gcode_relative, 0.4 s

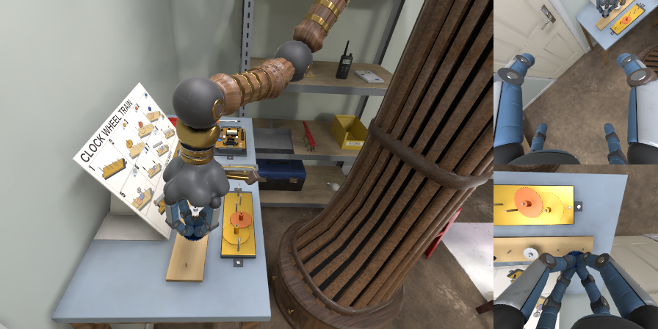R 681 86 123, 10 5 -99, 89 44 12, 7, tips 0 -13 179, 13 0 179, 0 13 178, -13 0 179. L 426 566 582, 49 -16 -86, -27 -96 2, 195, tips 0 110 179, 110 0 179, 0 -110 179, -110 0 179. Camera 720 447 575, -31 -73 -61, -94 35 6

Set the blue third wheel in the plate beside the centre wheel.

T1 G91 G1 X-66.0 Y-47.6 Z6.4 A1.3 B-2.7 C0.0 S0.0
T2 G91 G1 X0.1 Y0.1 Z0.0
